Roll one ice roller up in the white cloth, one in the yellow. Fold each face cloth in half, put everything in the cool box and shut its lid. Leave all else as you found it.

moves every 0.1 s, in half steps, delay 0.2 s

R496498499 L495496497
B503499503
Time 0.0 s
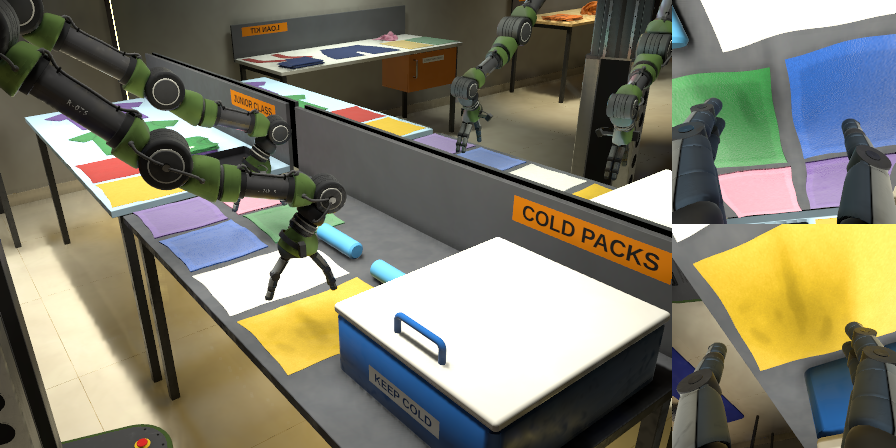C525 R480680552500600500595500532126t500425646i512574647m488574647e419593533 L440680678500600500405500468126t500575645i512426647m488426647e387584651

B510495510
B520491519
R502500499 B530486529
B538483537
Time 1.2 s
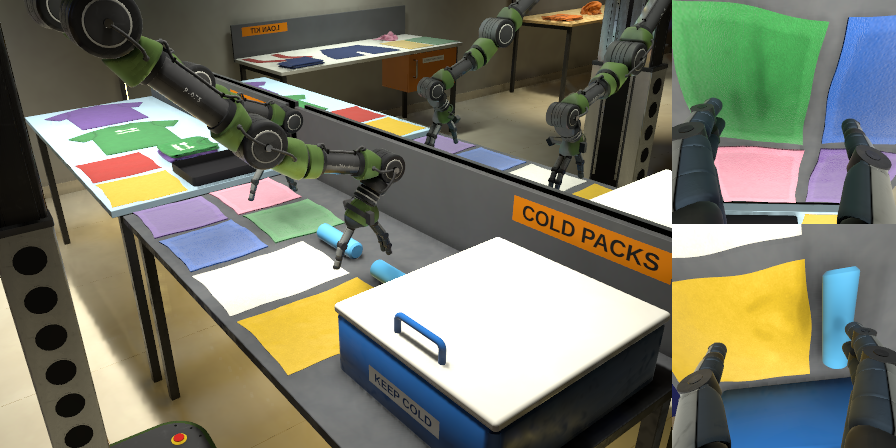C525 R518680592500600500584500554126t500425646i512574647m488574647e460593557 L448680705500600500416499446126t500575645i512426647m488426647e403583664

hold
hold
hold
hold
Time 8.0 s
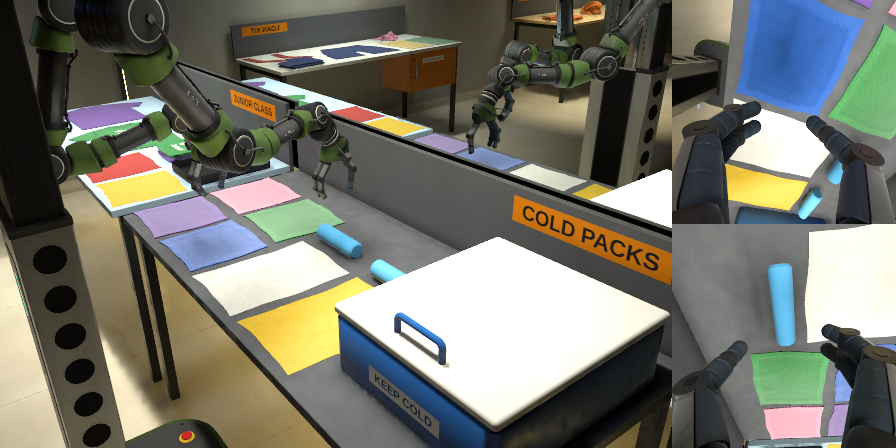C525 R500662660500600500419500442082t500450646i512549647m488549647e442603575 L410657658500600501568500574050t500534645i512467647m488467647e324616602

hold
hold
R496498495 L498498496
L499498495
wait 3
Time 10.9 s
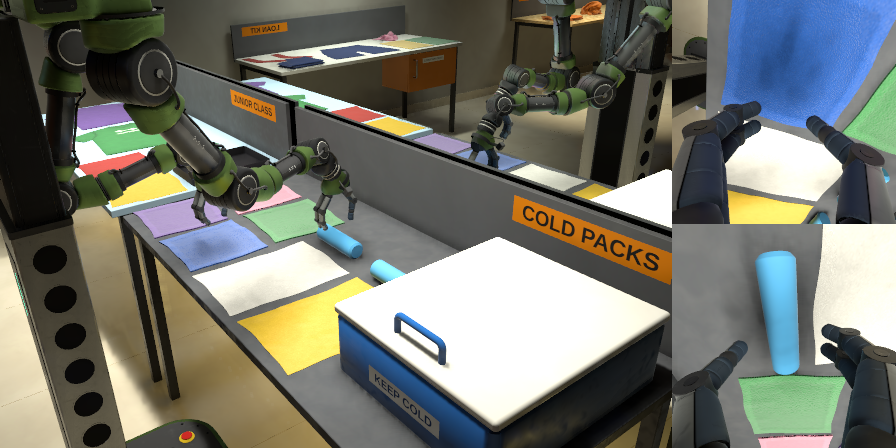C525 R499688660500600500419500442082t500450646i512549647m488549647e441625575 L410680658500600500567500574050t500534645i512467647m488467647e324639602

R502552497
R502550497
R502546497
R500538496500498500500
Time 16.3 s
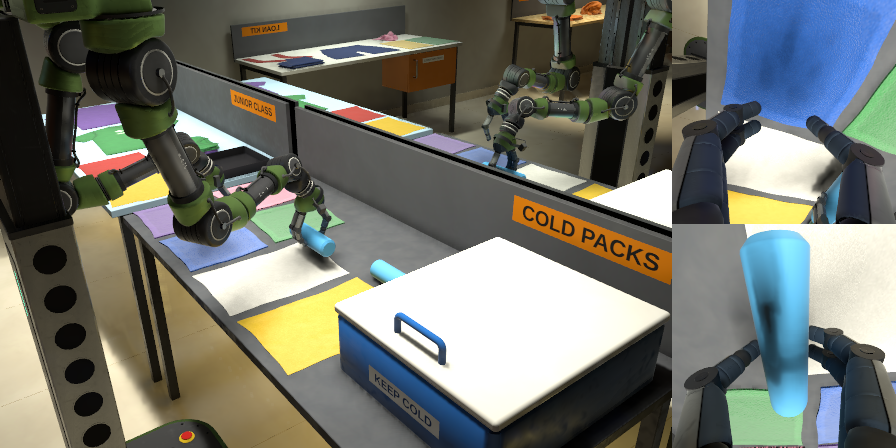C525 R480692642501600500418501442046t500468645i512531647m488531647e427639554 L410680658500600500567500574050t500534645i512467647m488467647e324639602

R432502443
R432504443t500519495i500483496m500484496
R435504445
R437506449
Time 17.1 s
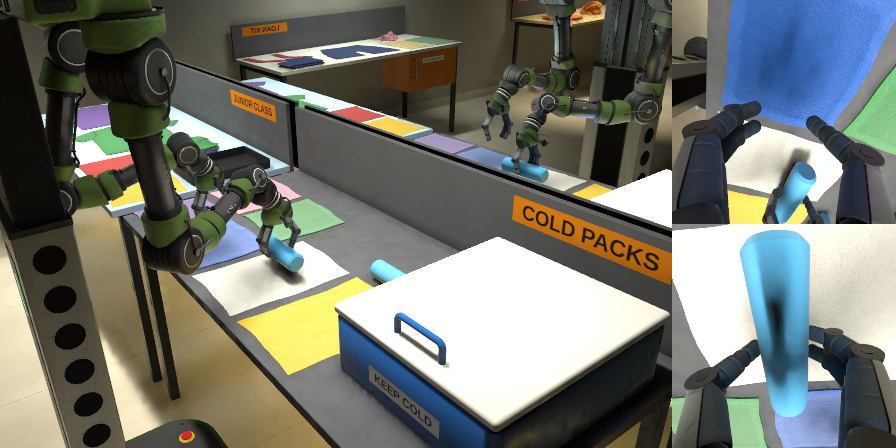C525 R459694625501600500418501442046t500468645i512531647m488531647e416643533 L410680658500600500567500574050t500534645i512467647m488467647e324639602

R469518474
R475526480
R480530483
R487524490
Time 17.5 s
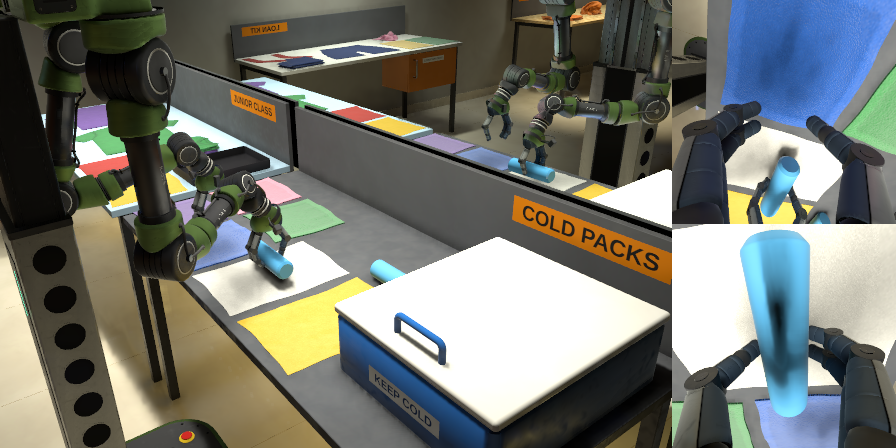C525 R453696620500600500418500442046t500468645i512531647m488531647e413644527 L410680658500600500567500574050t500534645i512467647m488467647e324639602

hold
R497502498
hold
hold
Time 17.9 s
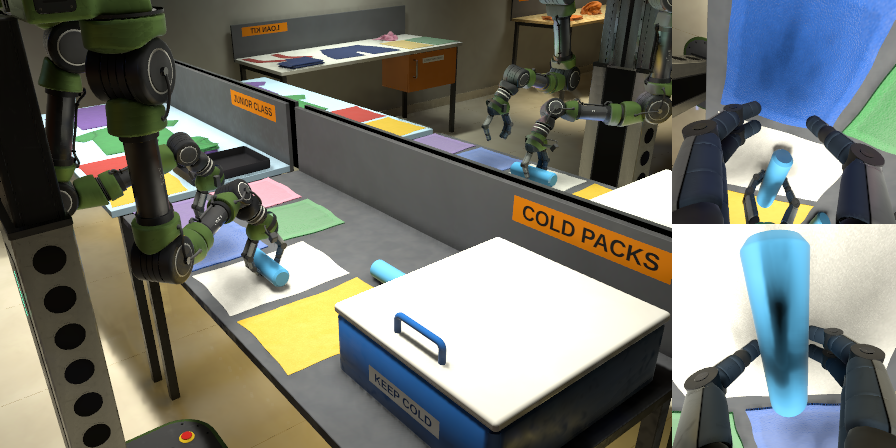C525 R450701618500600500418500442046t500468645i512531647m488531647e413644525 L410680658500600500567500574050t500534645i512467647m488467647e324639602

hold
R498500499
R498502499
R498504499
R498504499
R498506499
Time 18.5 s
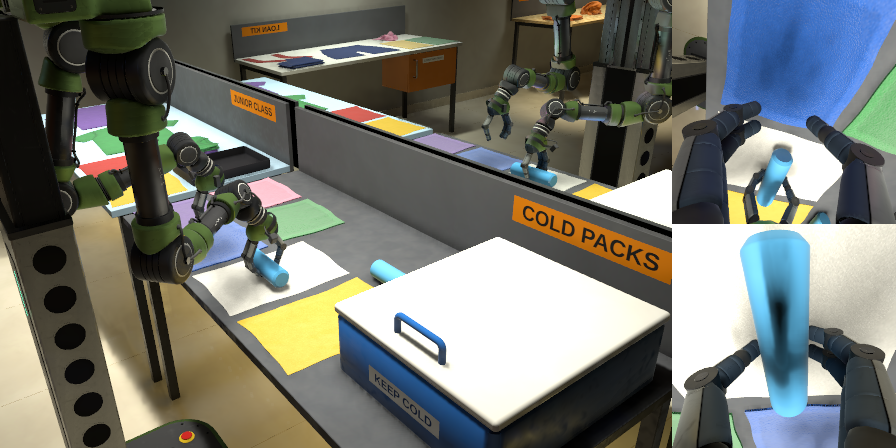C525 R450701618500600500418500442046t500468645i512531647m488531647e413644525 L410680658500600500567500574050t500534645i512467647m488467647e324639602

R498506499
R499506497502498501500
R499504497
hold
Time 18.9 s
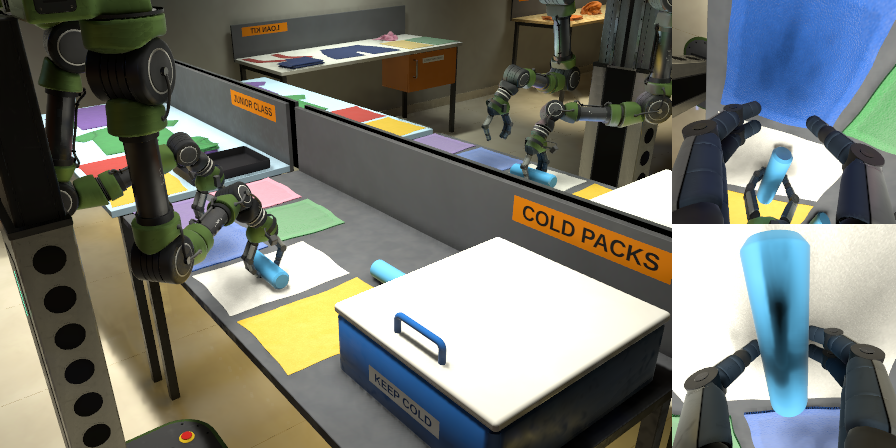C525 R450703619500600500418500442046t500468645i512531647m488531647e413644525 L410680658500600500567500574050t500534645i512467647m488467647e324639602

R498496499500500500500
hold
hold
hold
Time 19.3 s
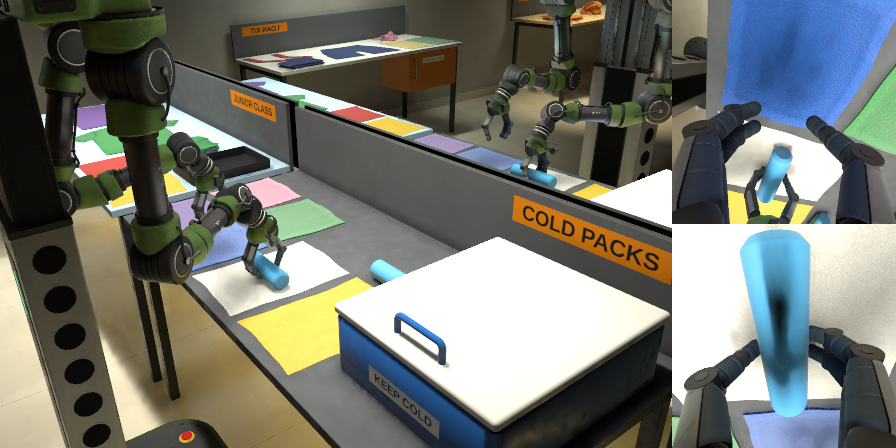C525 R450703618500600500419500442046t500468645i512531646m488531647e413644525 L410680658500600500567500574050t500534645i512467647m488467647e324639602

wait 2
R499500497t500515497i500487497m500487497 Lt500499500i500501500m500501500
Rt500505499i500496499m500496499
Rt500499500i500501500m500501500
Rt500498500i500502500m500502500
Rt500497500i500503500m500503500
Rt500496500i500504500m500504500
Rt500490500i500509500m500509500
R498498499t500492500
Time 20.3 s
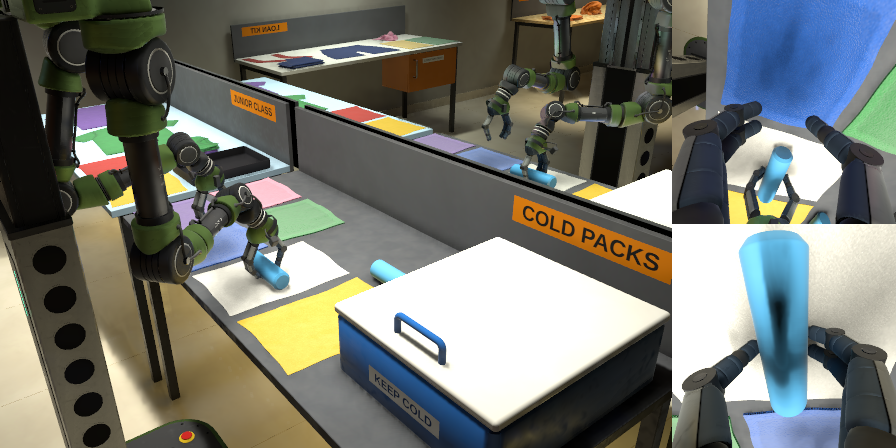C525 R450703618500600500419500442051t500465645i512533647m488533647e413644525 L410680658500600500567500574048t500533645i512468647m488468647e324639602

hold
hold
hold
hold
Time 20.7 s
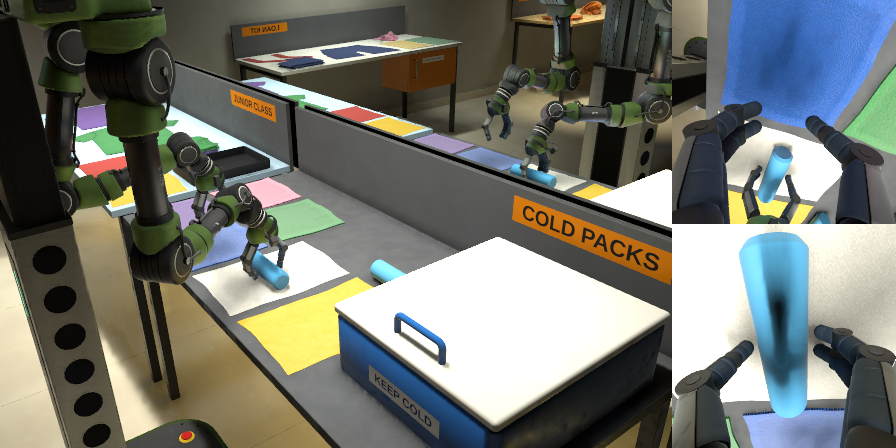C525 R450703618500600500419500442068t500457645i512542647m488541647e413644525 L410680658500600500567500574048t500533645i512468647m488468647e324639602

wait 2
R498498499 L499498497
R498486499 L498500487500502500500
R498472496 L495502476500504500500
R498460496 L493504465500508500500
R497456493 L492504458500508500500
R495454492 L492506451500510500500
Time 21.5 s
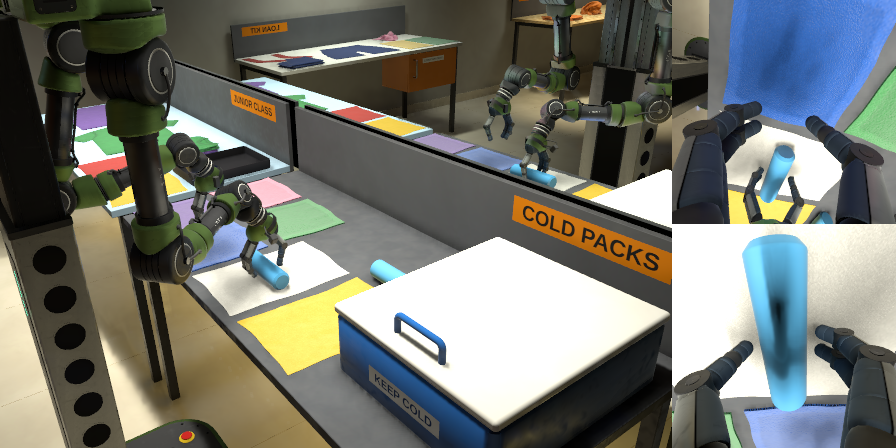C525 R450701618500600500419500442068t500457645i512542646m488542647e413644525 L410680656500600500568500573048t500533645i512468647m488468647e323639602

R494458490 L494508448500510500500
R491464480 L496512444500510500500
R487468471 L497514442498510499500
R481474454 L501514440498510499500
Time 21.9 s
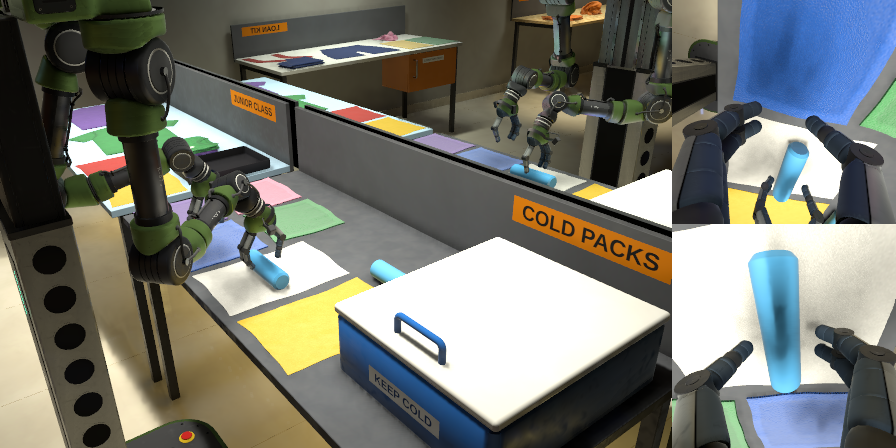C525 R449694617500600501419500442068t500457645i512542646m488542647e413644524 L409681649500600500572500569048t500533645i512468647m488468647e318637603

R476476442 L504516439498510499500
R474482431 L505518440500508500500
R470486429 L508520440500508500500
R471494432 L508524440500508500500
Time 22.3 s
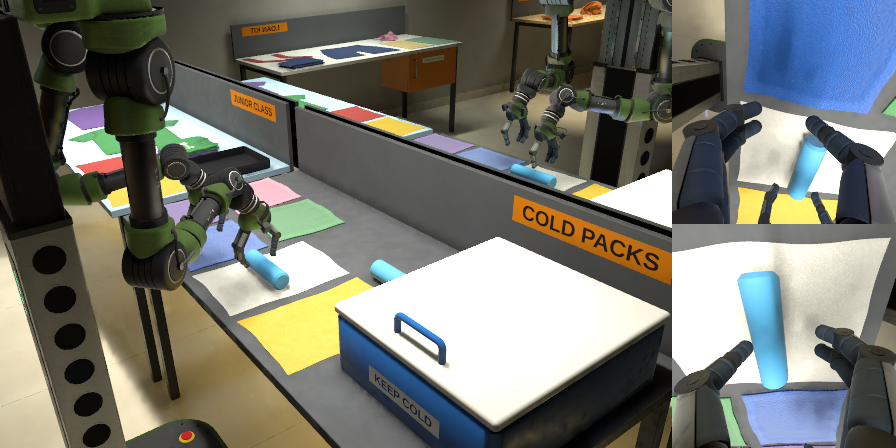C525 R446690610500600501419500442068t500457645i512542646m488542647e411643518 L409684639500600500576500565048t500533645i512468647m488468647e312636607

R471500439 L509526442500508500500
R473508444 L510530443500506500500
R472514449 L511530446498506499500
R473522451 L512532449498506499500
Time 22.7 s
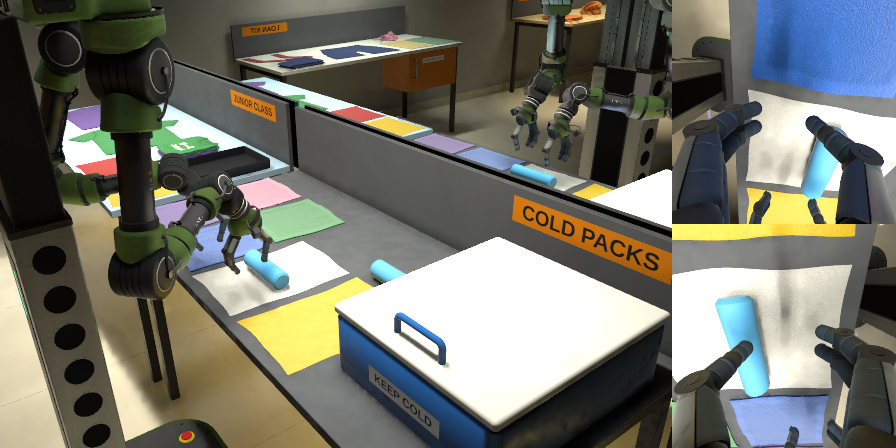C525 R442689600500600501419500442068t500457645i512542646m488542647e409642507 L410688630500600501579500562048t500533645i512468647m488468647e311635614

R474526454 L512530452
R476530458 L515530455500504500500
R476532462 L515528460
R479532469 L513526466500504500500
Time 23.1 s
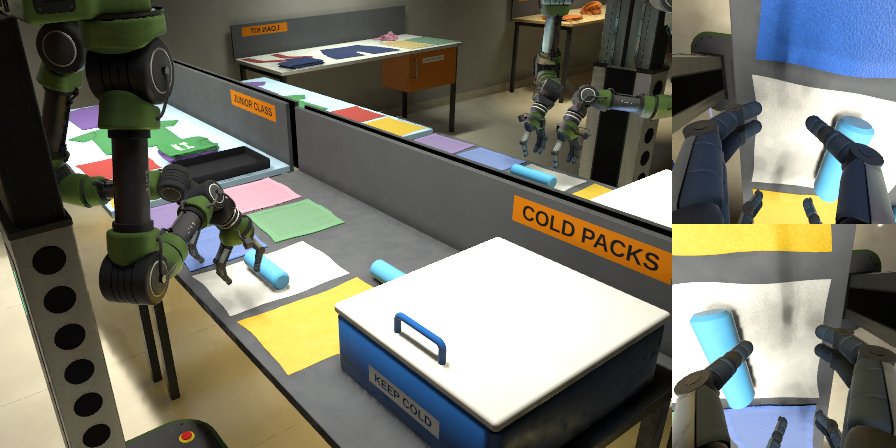C525 R438692592500600500419500442068t500457645i512542646m488542647e408639498 L412693622500600500580500560048t500533645i512468647m488468647e312636621

R481528473 L510524471
R488520481 L508516479
L504508489
hold
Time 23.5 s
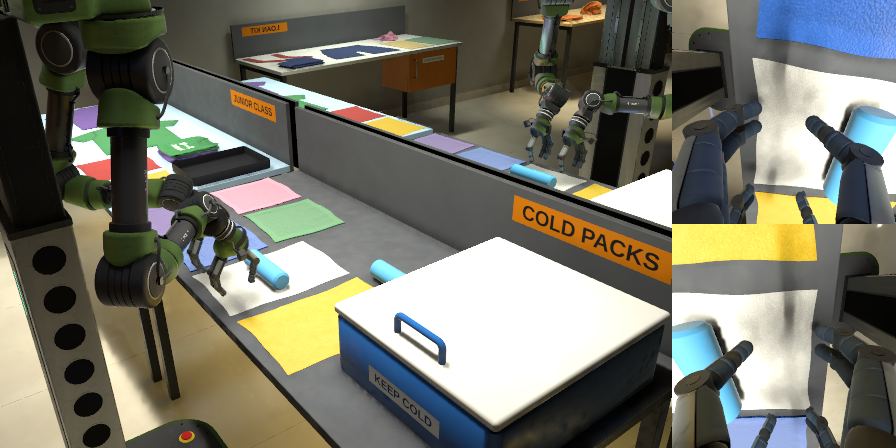C525 R435697587500600500419500442068t500457645i512542646m488542647e408637492 L414697617500600500581500558048t500533645i512468647m488468647e316637624

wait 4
L499500502
hold
hold
hold
R498506499t500505500i500496500m500496500 L500506500
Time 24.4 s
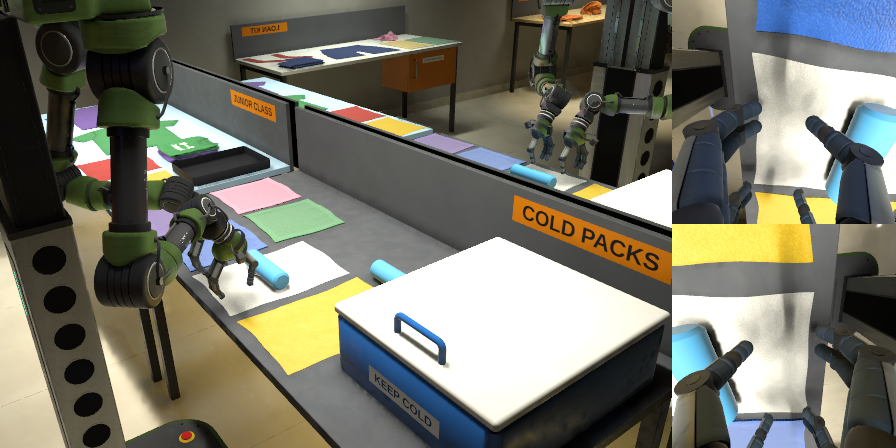C525 R434698586500600500419500442068t500457645i512542646m488542647e409636491 L415698616500600500581500558048t500533645i512468647m488468647e316637624

R498512499t500503500i500498500m500499500 L500514500
R497520498t500508500i500494500m500494500 L500520500
R497524498t500503500i500497500m500497500 L500526500
R497528498t500505500i500495500m500495500 L500528500
R497528498t500505500i500495500m500495500 L500528500
